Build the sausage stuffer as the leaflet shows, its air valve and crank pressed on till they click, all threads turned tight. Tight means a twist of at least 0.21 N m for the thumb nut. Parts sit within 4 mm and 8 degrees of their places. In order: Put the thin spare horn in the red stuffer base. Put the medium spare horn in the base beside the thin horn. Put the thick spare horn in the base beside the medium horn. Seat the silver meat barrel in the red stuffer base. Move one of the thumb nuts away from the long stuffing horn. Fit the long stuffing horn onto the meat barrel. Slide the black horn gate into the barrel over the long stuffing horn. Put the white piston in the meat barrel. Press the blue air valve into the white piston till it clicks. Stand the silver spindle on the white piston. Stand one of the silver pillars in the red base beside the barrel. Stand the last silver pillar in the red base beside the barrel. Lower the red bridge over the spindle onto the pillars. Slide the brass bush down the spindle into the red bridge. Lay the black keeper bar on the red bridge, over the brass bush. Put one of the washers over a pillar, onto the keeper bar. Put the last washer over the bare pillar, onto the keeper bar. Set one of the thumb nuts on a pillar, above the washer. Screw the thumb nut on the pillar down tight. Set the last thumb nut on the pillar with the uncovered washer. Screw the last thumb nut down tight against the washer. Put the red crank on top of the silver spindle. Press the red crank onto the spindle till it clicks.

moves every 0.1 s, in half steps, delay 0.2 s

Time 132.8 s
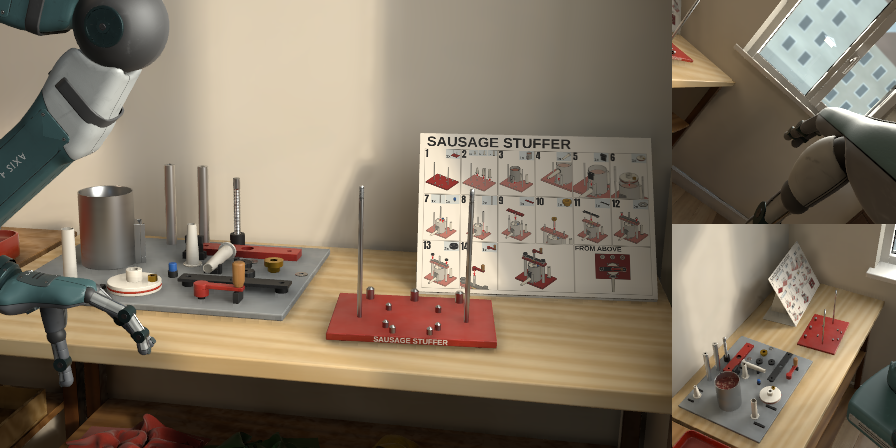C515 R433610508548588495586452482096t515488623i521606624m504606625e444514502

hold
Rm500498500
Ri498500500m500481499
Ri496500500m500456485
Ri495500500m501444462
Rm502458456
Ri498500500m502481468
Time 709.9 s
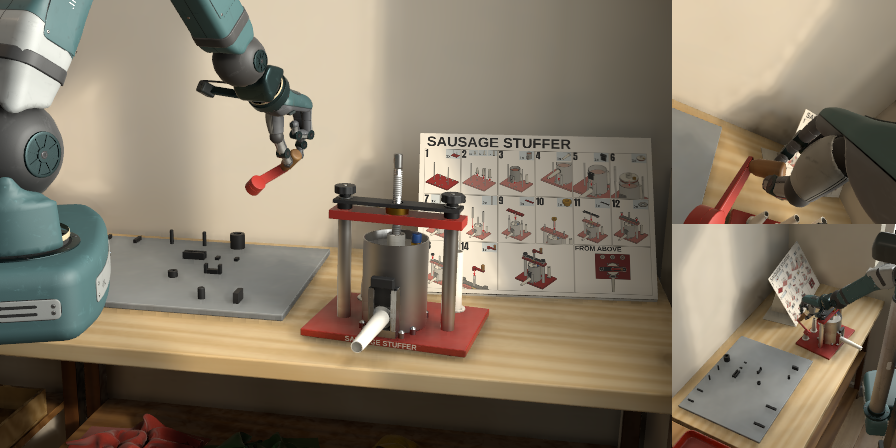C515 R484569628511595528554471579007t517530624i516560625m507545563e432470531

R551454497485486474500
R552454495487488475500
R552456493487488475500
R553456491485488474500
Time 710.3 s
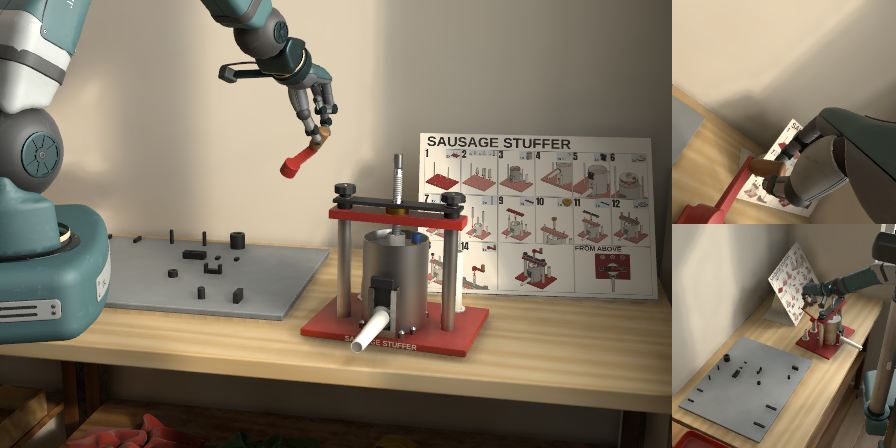C515 R494561627524595521542471586007t517530624i516560625m507545563e433469529

R553454491483486474500
R552454489483486474500
R552456489485488474500
R552456487484488476500
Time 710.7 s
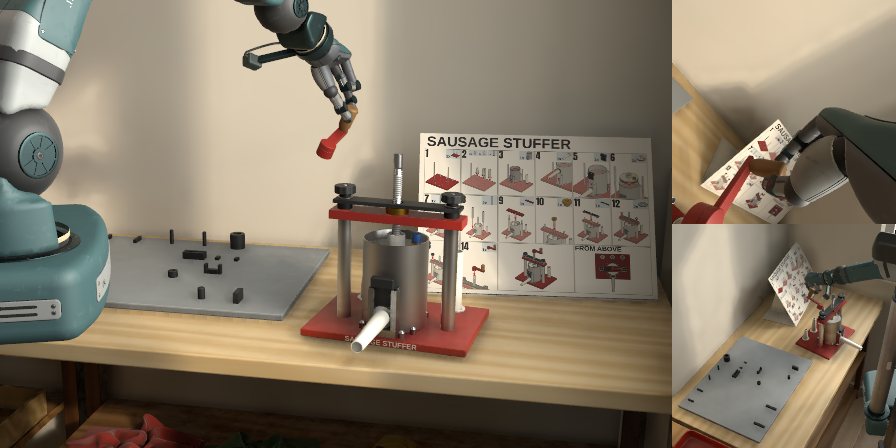C515 R506551625541590513526475593007t517530624i516560625m507545563e434469527

R554456487482488476500
R550464486482488476500
R541478488482486476500
R528506490484486476500
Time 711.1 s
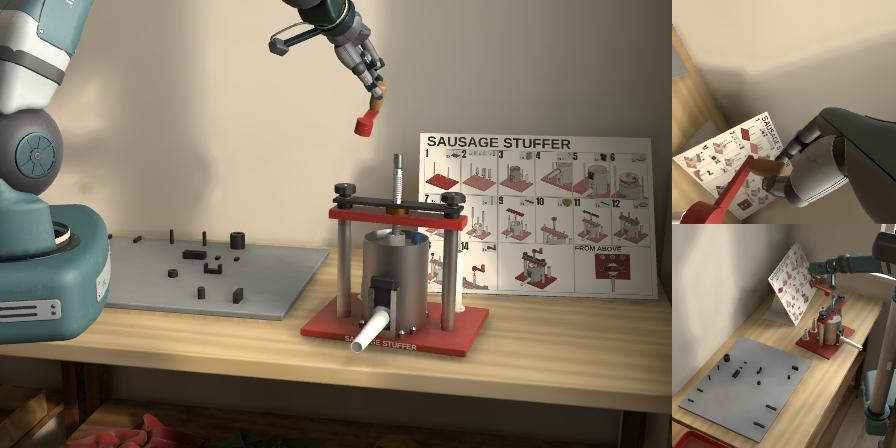C515 R517542623555583507514483597007t517530624i516560625m507545563e435469526

R514530494486486479500
R505542497490490486500t500518495
R501536498494494492500
R498522499
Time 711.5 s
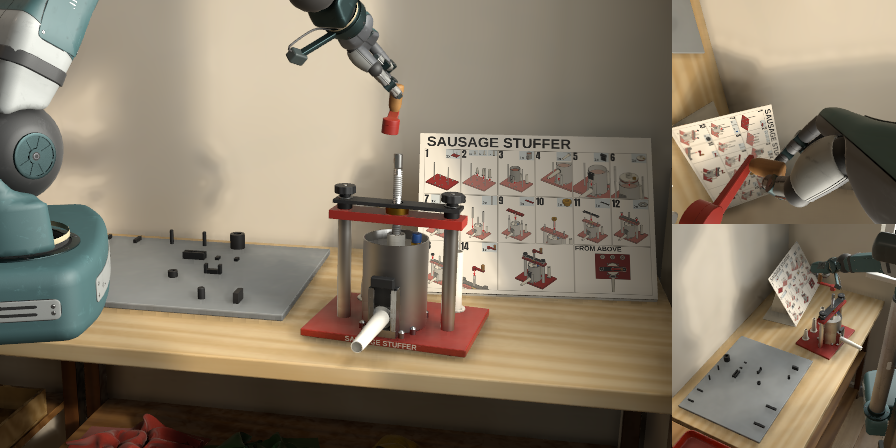C515 R523544621566575505502492600007t518530624i516560625m507545563e437470527

hold
hold
hold
R501502498499498497500
R501506498497496495500
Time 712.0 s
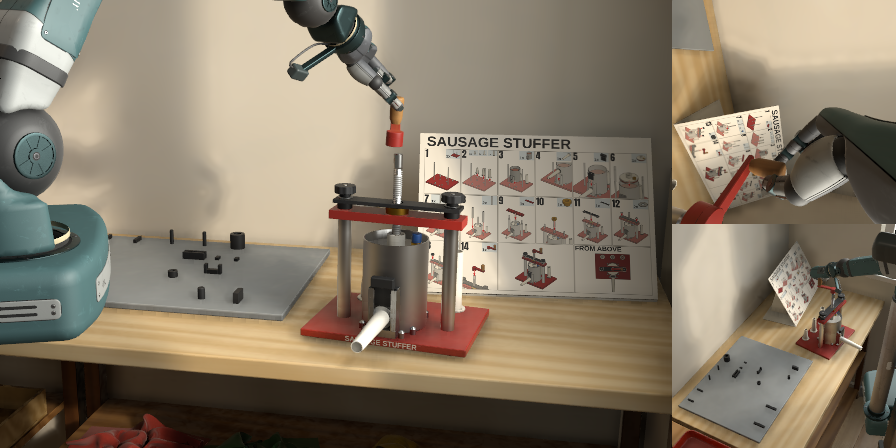C515 R523548621568573505500493600007t517530624i516560625m507545563e438471529

R500508500495496494500
R500508500495494494500
R498506499495494494500
R498506499497496495500
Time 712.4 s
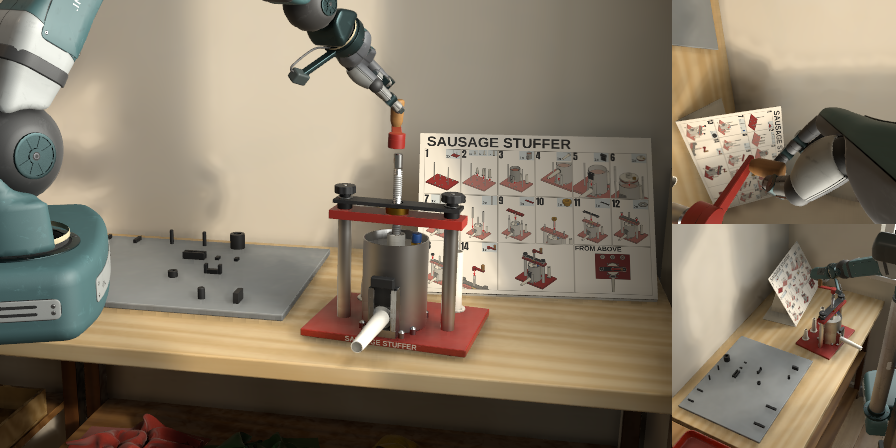C515 R523549621570572505498495600007t517530624i516560625m507545563e438471529

hold
R500502500499498497500
hold
R500500500500500500500
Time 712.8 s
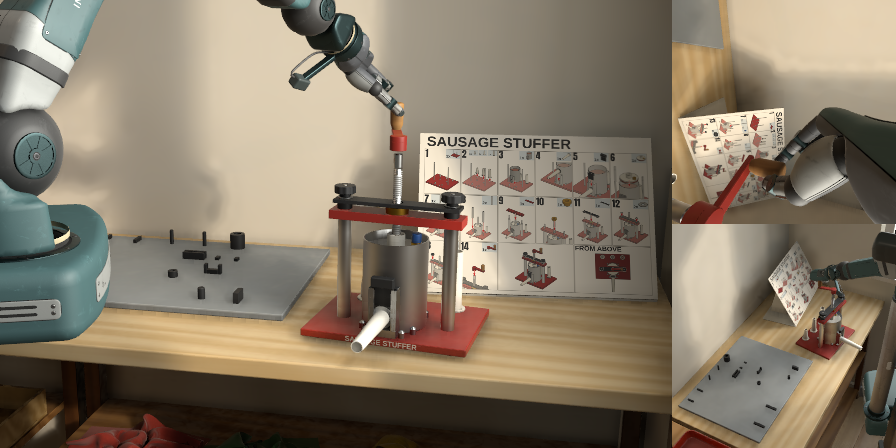C515 R523550621572569506495497600007t517530624i516560625m507545563e439471529

hold
hold
R501504498
R501510498
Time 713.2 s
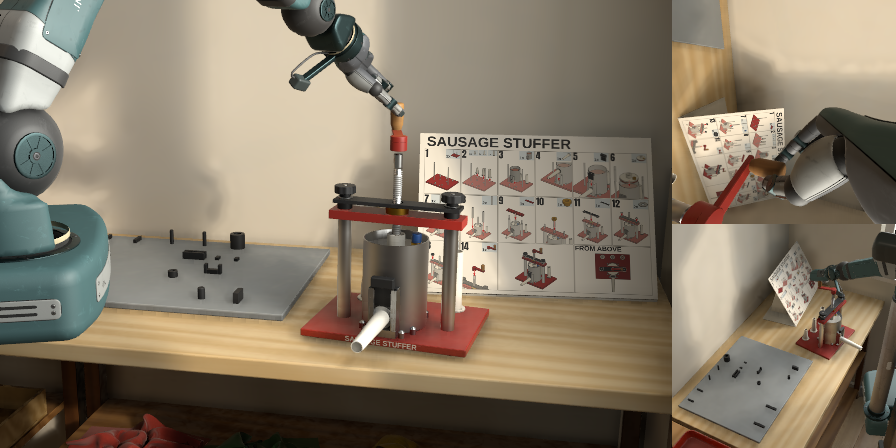C515 R523550621572569506494498600007t517530624i516560625m507545563e439471529

R500514500
R500512500
R500508500
hold
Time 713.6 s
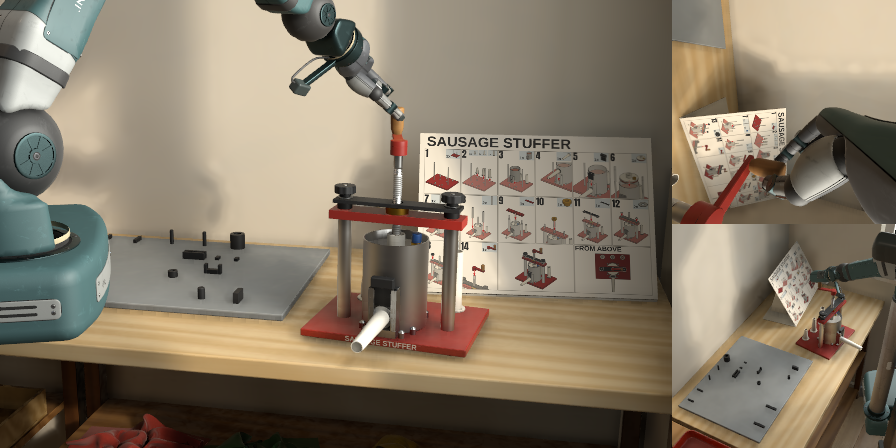C515 R523552621572569506495498600007t517530624i516560625m507545563e439472530

hold
hold
R498506499
R498510499
R500508500
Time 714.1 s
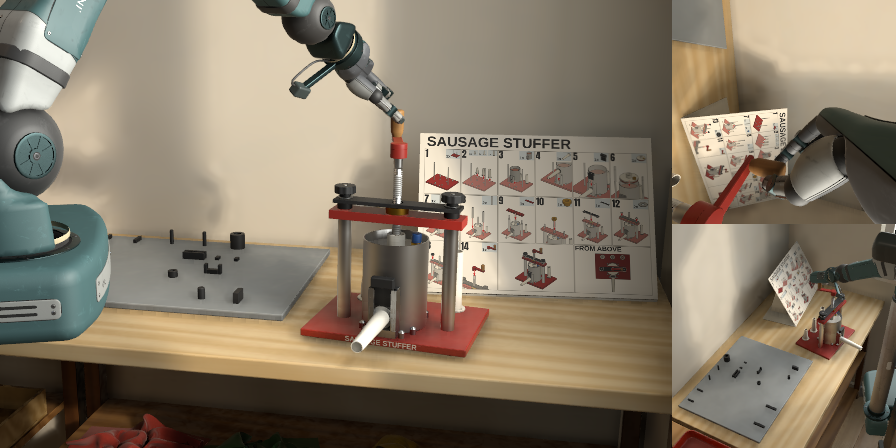C515 R523553621572569506494498600007t517530624i516560625m507545563e439472530

hold
R501500498
hold
Rt499517495i502484494
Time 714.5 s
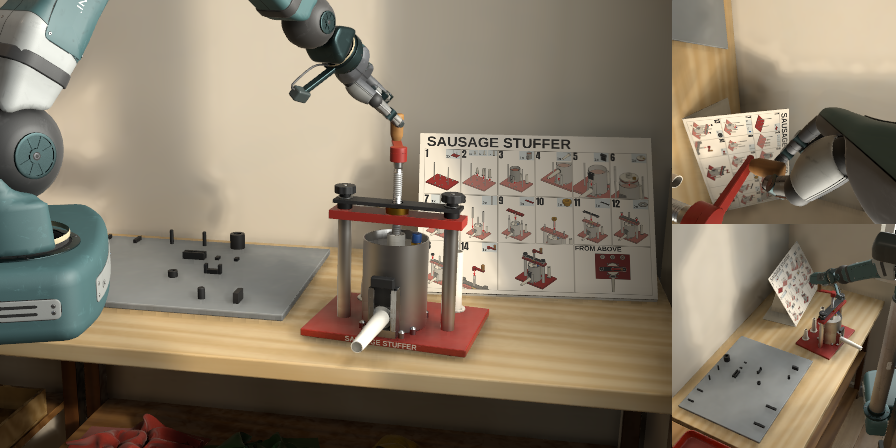C515 R523554621572569506494498600007t517530624i516560625m507545563e440472531

Rt499514495i501486495
Rt499512496i501488496
R502498501499502504500t500511497i502489497
R506498500499506510500t500510497i502490497
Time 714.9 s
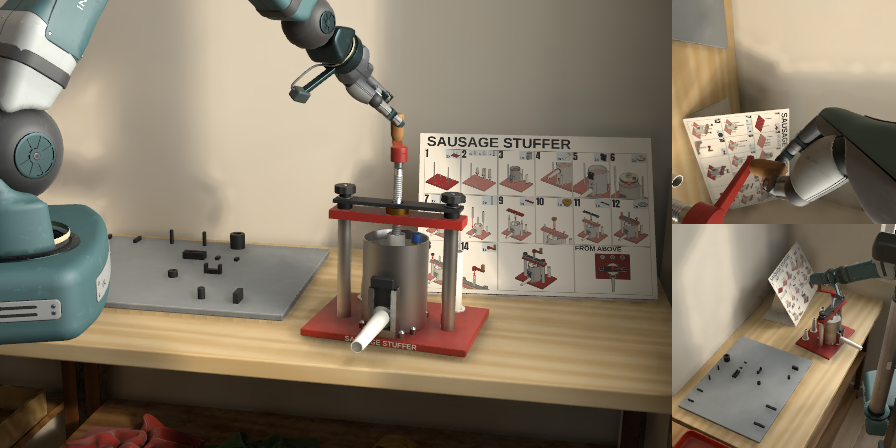C515 R523554621572569506494498600007t516530624i516561625m507545563e440472531

R508498500500508513500i501491497
R508498500500508513500t499509498
R506498500500508513500
R508498500500508513500i501492498
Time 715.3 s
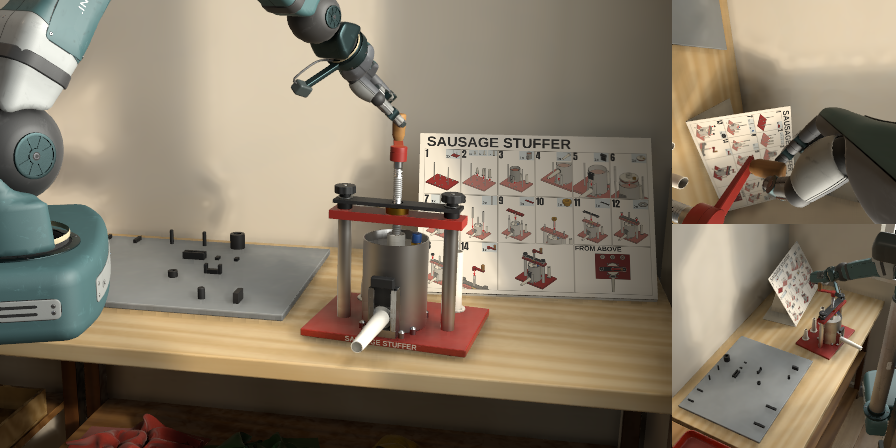C515 R524554621568573503498498600008t516530624i516561625m507545563e441473531

R509498499500510515500t500509498
R509498499500510515500
R509498499500510513500
R509498499501510511500t500508498
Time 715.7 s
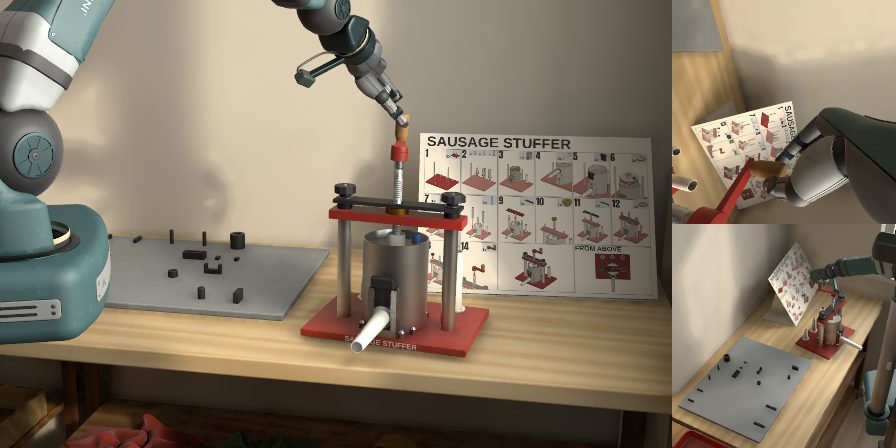C515 R525554621560580499505498600008t515530624i515561626m507545563e442474532

R509498499501510511500
R509498499500510513500
R509498499500510513500
R509500499503510511500
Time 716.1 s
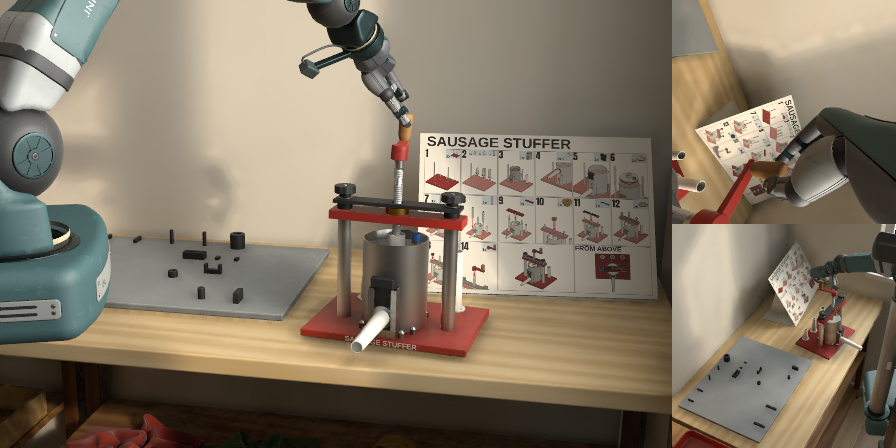C515 R526554621553584495512498599008t515530624i515561626m507545563e444475533

R509498499503512511500
R509498499503512511500
R509498499503512511500
R509500497501510511500
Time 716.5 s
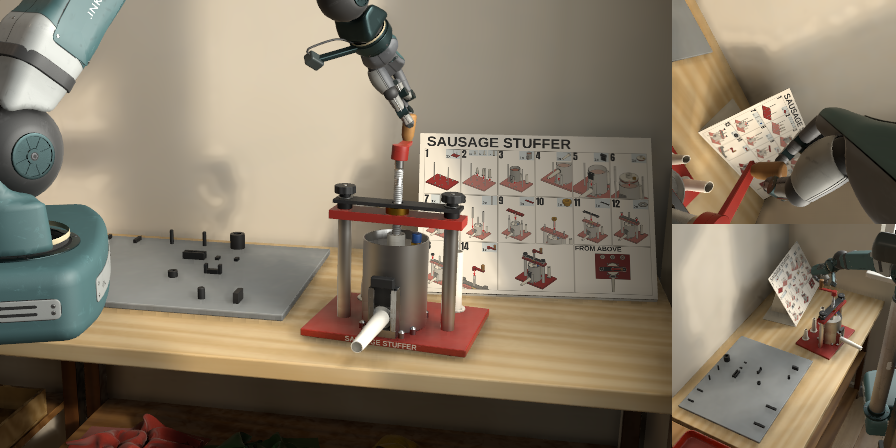C515 R528554621545589492520498598008t515530624i515561626m507545563e445476534

R509498497501510509500
R509498497503512509500
R509498497503512509500
R509500497503512509500
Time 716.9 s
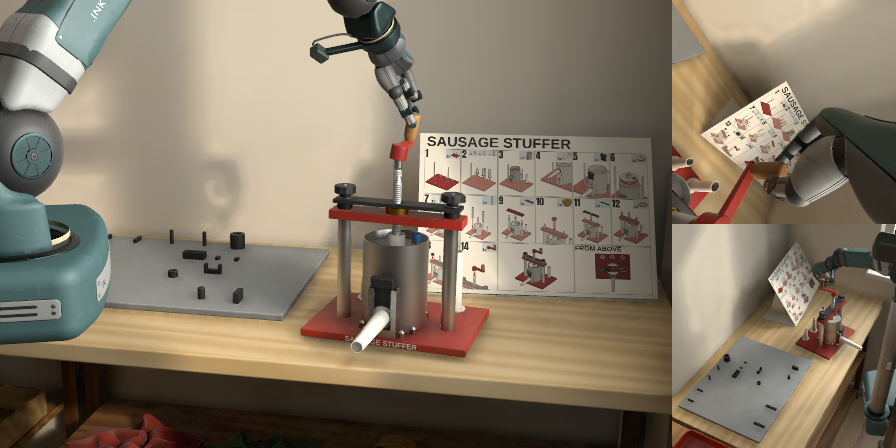C515 R530554620538592491528498596008t515530624i515561626m507545563e447477535

R509500497503512509500
R508498496503512509500
R508498494503512509500
R508498494503512509500
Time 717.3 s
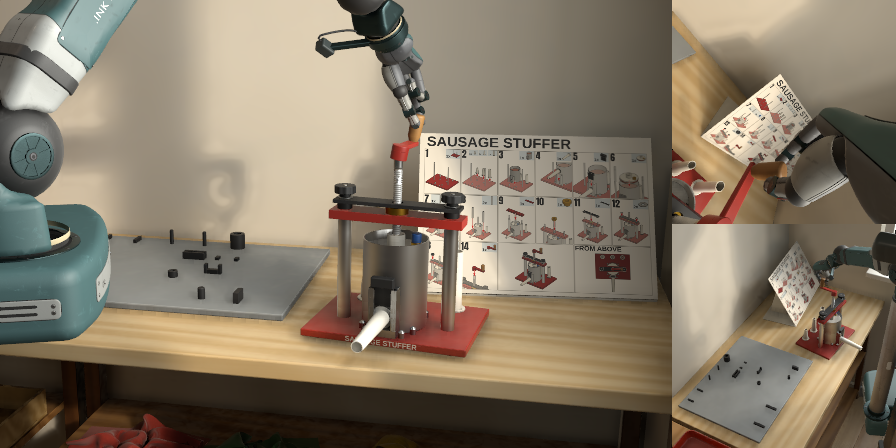C515 R531554620532594490535498594008t515530624i515561626m507545563e449478536

R510500495503514509500
R508500494503514509500
R508500494504514508500
R508500494504512508500t502508498
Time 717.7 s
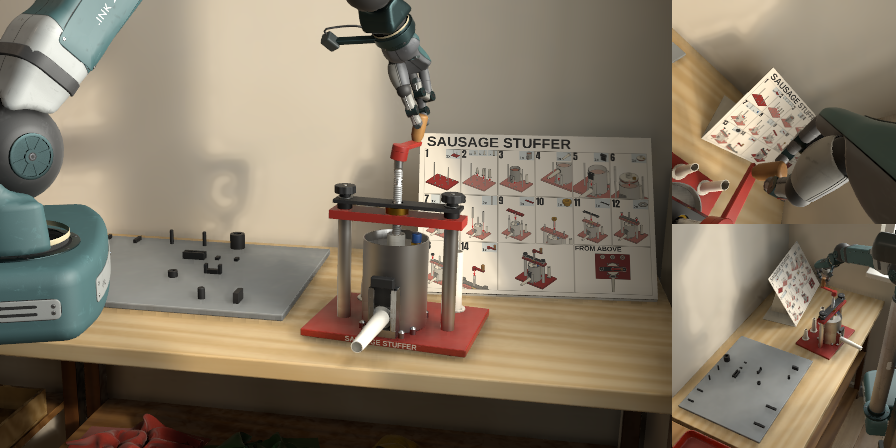C515 R533554619524597490545499589008t515530624i515561626m507545563e450479536

R508500494504512508500
R508500494504514508500
R508498494506514508500
R509498492504514508500
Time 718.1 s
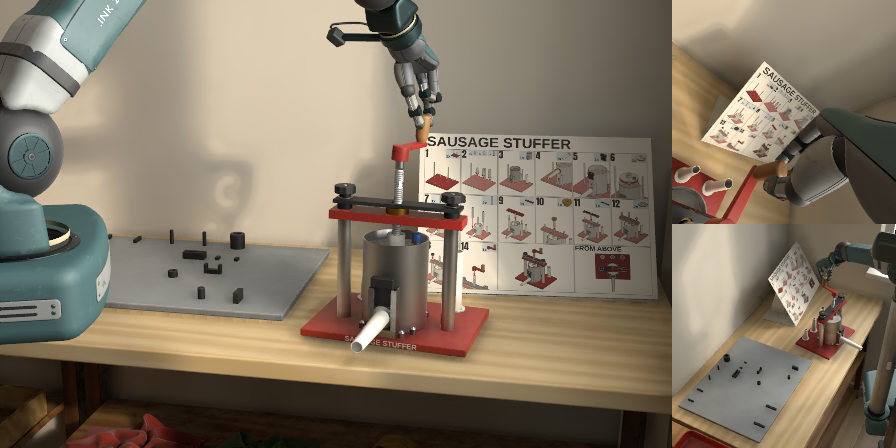C515 R534554618517598491552499585008t515530624i515561626m507545563e451480536

R509500492504512508500
R507500492505512506500
R506500494506514506500
R507500492506514506500
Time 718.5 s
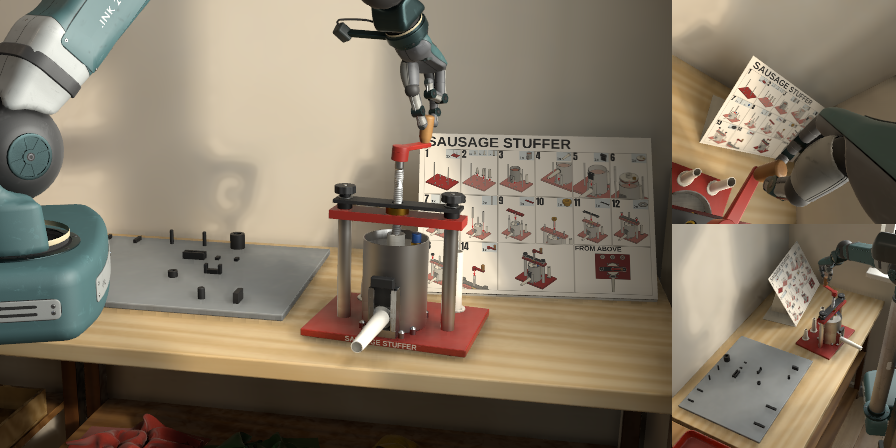C515 R535554616511599493560499580008t515530624i515561626m507545563e452481536

R507500492506514506500
R507500492505512506500
R506500494504512508500
R506500494506514506500
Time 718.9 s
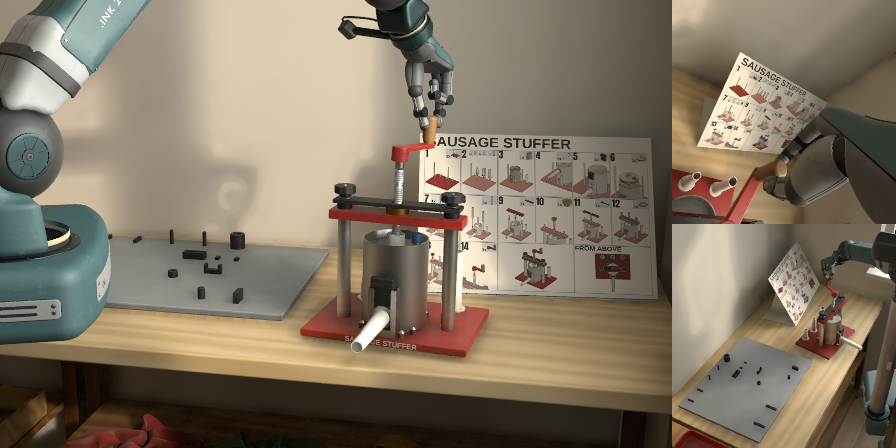C515 R536554615507600496567498574008t516530624i515561626m507545563e453481535

R504500493506512506500
R505498491505510506500
hold
hold
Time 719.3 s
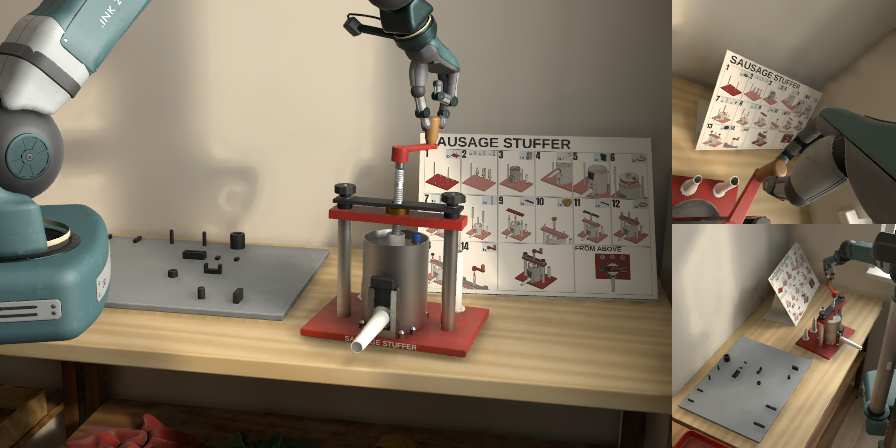C515 R537554614502600500574499567008t516530624i515561626m507545563e453481535

R500500500500500500500
hold
hold
R501500496503506503500t500507498i501493498
R502500494505510504500
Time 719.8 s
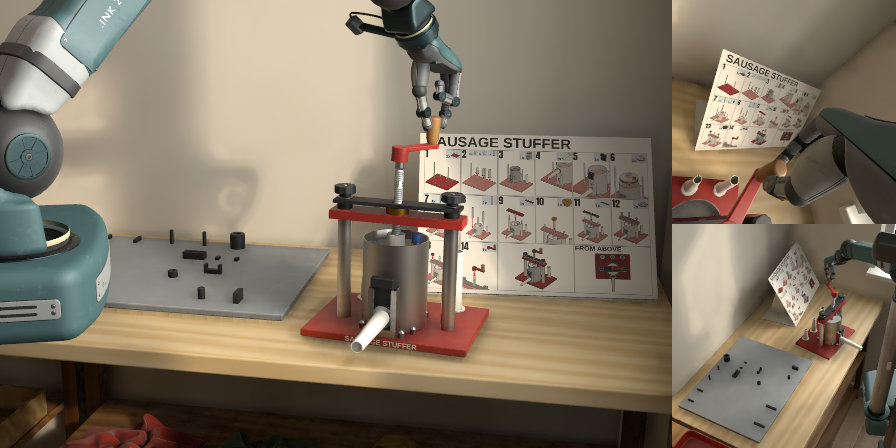C515 R538554613501600501575499566008t516530624i515561626m507545563e454481534

R503500490507512504500t500506498m500500501
R503500490507512504500
R505500491506514506500t500506499
R505500491506514506500
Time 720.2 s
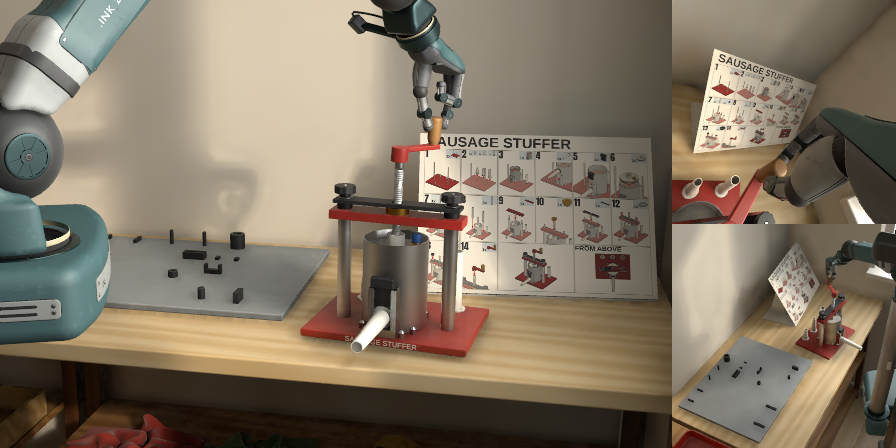C515 R538554612499600504579499562008t516530624i515561626m507545563e453480534

R505500491507514504500
R503500490507514504500
R503500490507514504500
R503500490507514504500
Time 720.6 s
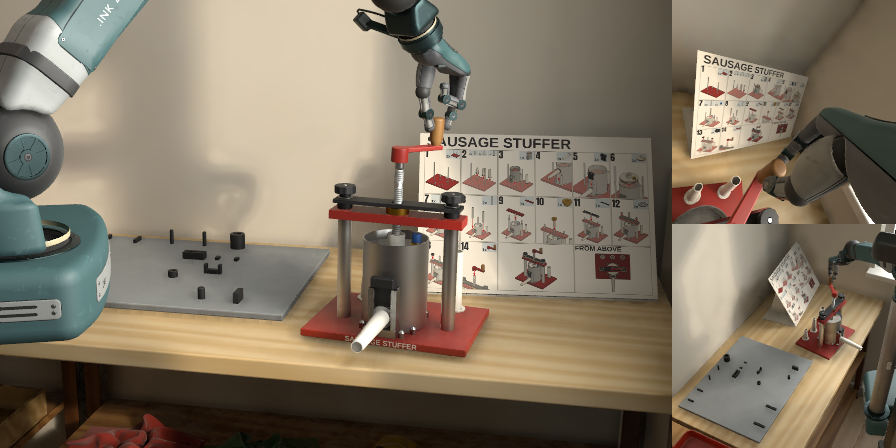C515 R539554611496599509584499554008t516530624i515561626m507545564e453480533

R503500490509514505500
R503500490509514505500
R502500488507512504500
R502500488507512504500i501494498m500499501
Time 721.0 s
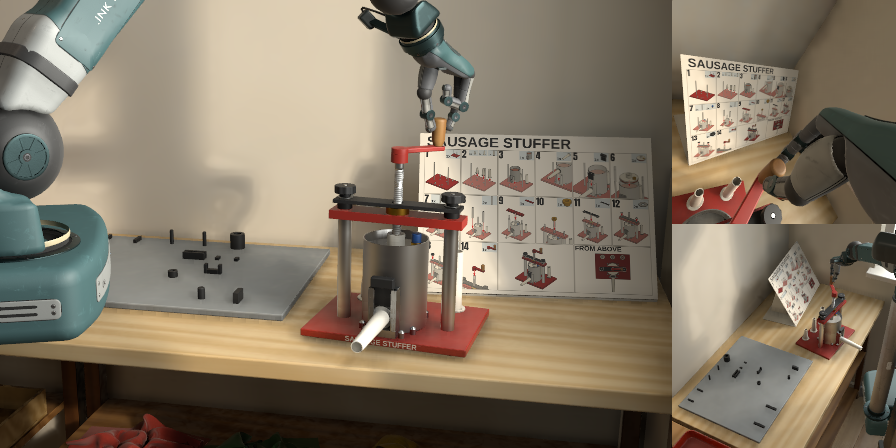C515 R540554609493598516590499544008t516530624i515561626m507545564e453479531

R501502490510512503500
R503502490510514503500
R501500490509514505500
R501500490509512505500
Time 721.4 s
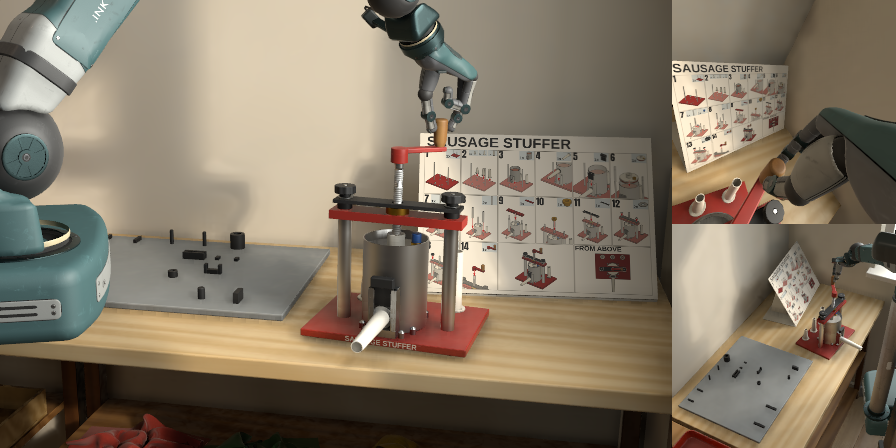C515 R540554607493597523593499536007t516530624i515561625m507544565e452478530

R501500490510512503500
R502500488510512503500
R500500487510512503500
R499502489510512503500
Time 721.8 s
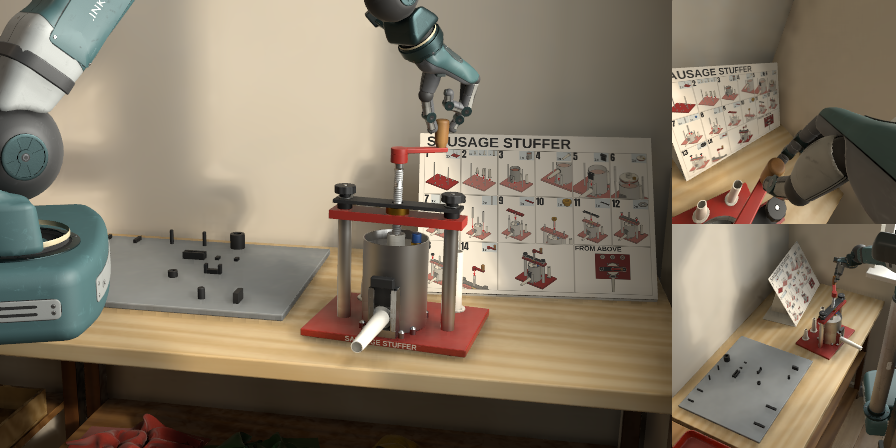C515 R540554606493595530596499527007t516530624i515561625m507544565e451476528

R499500491510512501500
R499500491510512501500
R499500489512512502500
R499502489511512504500
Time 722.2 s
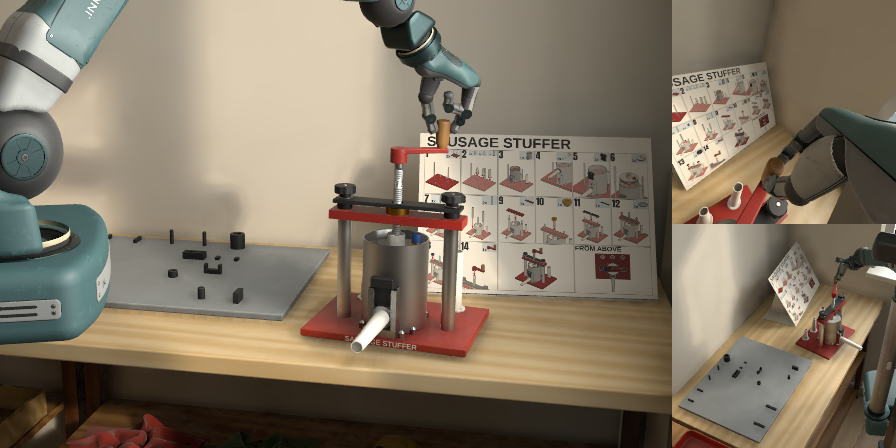C515 R540554604494593537598499518007t516530624i515561625m507544565e450475527

R499500489512512502500
R499500491510512501500
R499500491510510501500
R499502489512510502500
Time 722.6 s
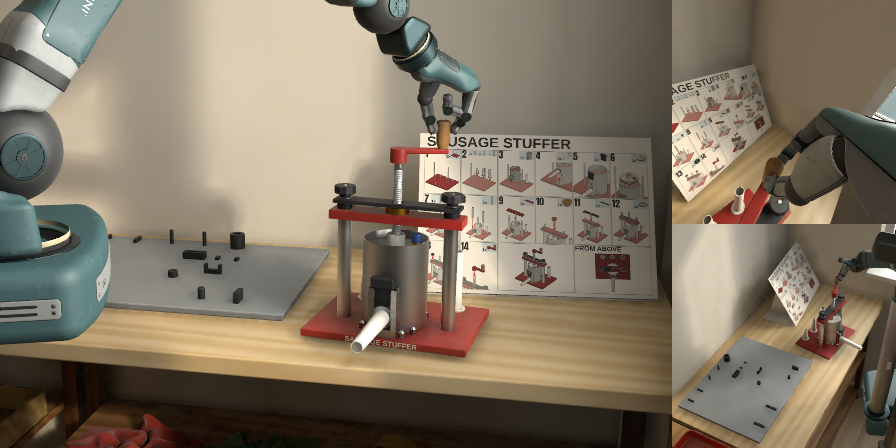C515 R540554602496589545600499510007t516530624i515561625m507544565e449474525

R499502489512512502500
R497500491512510502500
R496500492513510500500t500504499i501494499m500500501
R499500491513510500500i501496499m500500502
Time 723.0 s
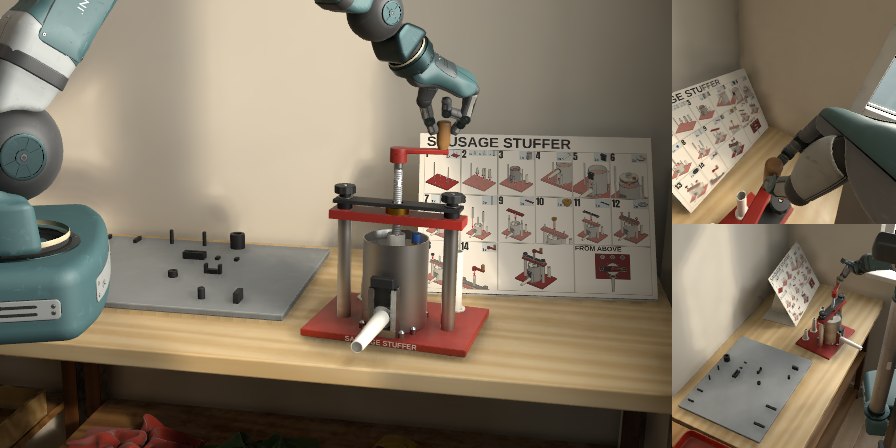C515 R540555601499585552600500502007t516530624i515561625m507544565e447473524

R499502491513510500500t500503499
R497502491513510500500m500500502
R496502492513510500500
R496500492513510500500
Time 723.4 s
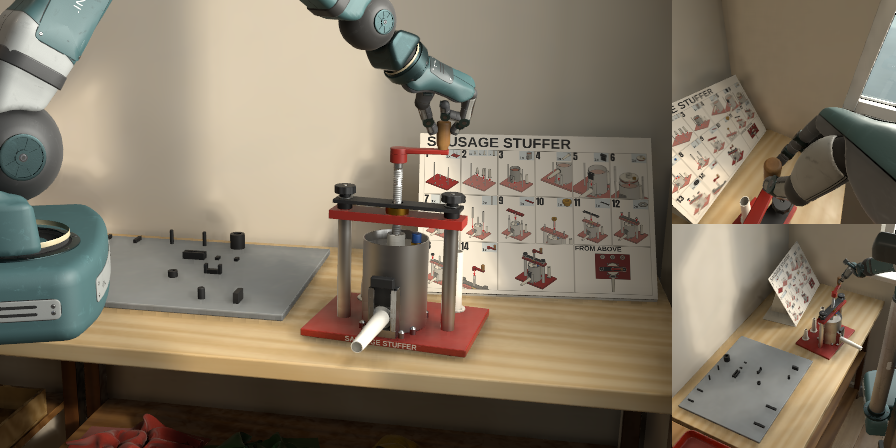C515 R540555599503580560600500495008t516530624i516561625m507544566e446472522

R496500492513508498500
R498500493513508498500
R498502493513508498500
R498502493513508500500
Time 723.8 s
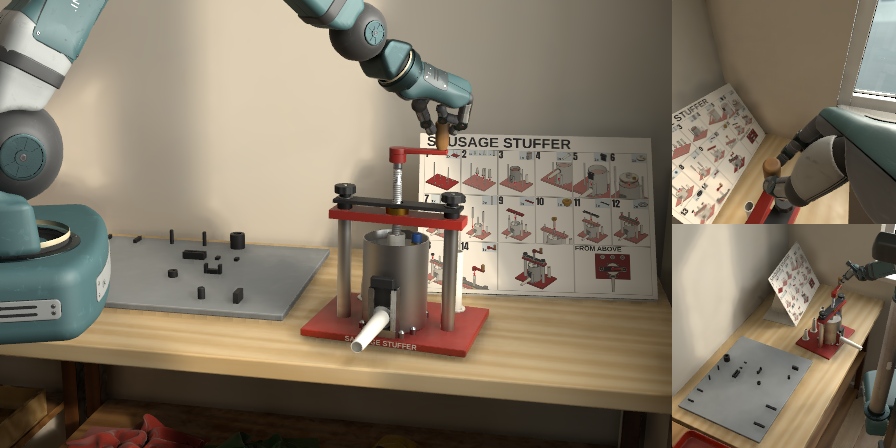C515 R539555598508574567599500489007t515530624i516561625m507544567e445471521

hold
hold
R500500500
hold
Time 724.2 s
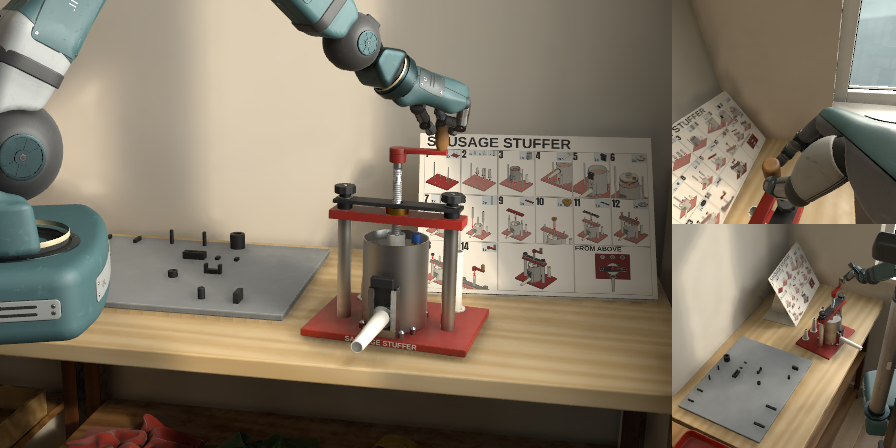C515 R539555597511570571599500484007t515530624i516561625m507544567e445470521

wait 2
Rt500502500i500498500
Rt500499500i500499500
Rt500498500i500502500
Rt500496500i500504500
Rt500492500i500510500m500500502
Rt500495500
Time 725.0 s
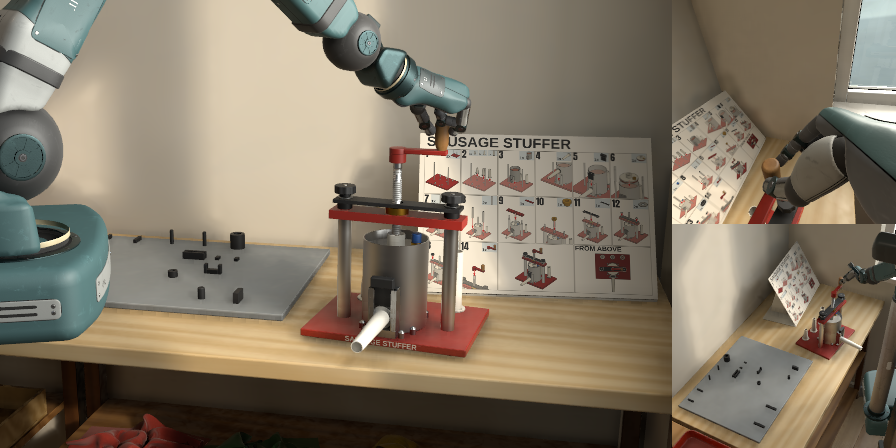C515 R539555597511570571599500484008t515529624i516561626m507544567e445471521

Ri499506500m499501503
Rm499500505
hold
hold
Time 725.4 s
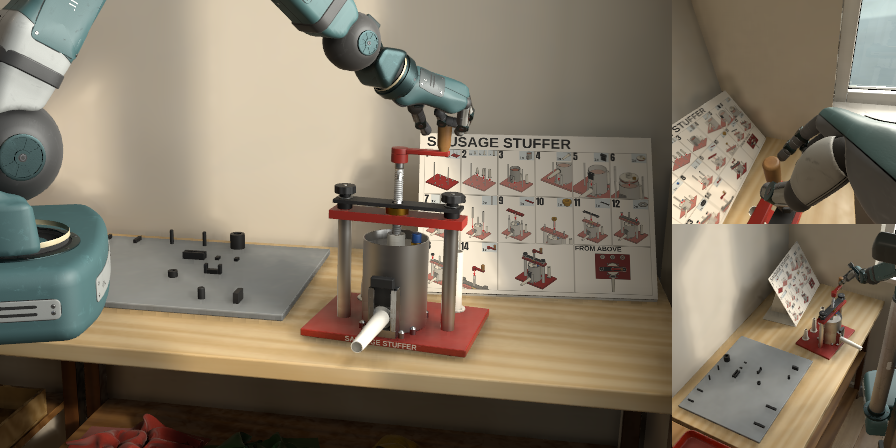C515 R539555597511570571599500484019t515523624i516570626m507544569e445471521

hold
Rm500500501
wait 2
R499480491
R496460484t500505500i500494500
R496452484492496498500
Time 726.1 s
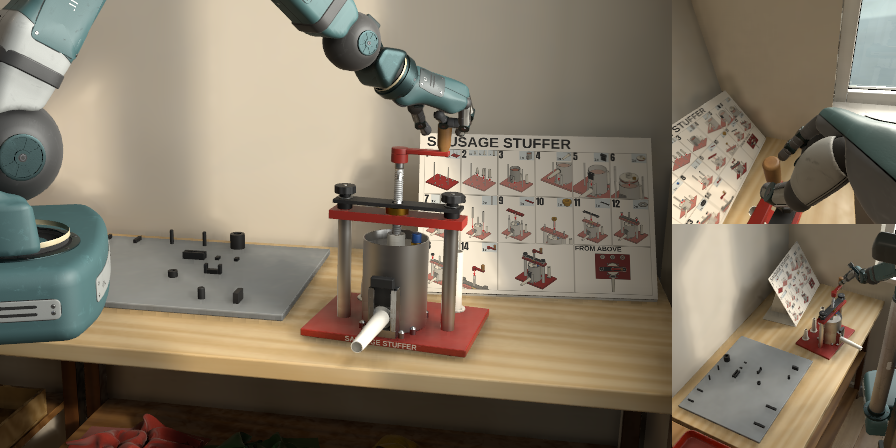C515 R539555597511570571599500484020t515523624i515572626m506543574e445471521

R499458491485490495500t500505500i500494500
R502462501476484495500t500504500i500494500
R498466506473480494500t500504500i500494500
R491476510473478494500t500504500i501493500
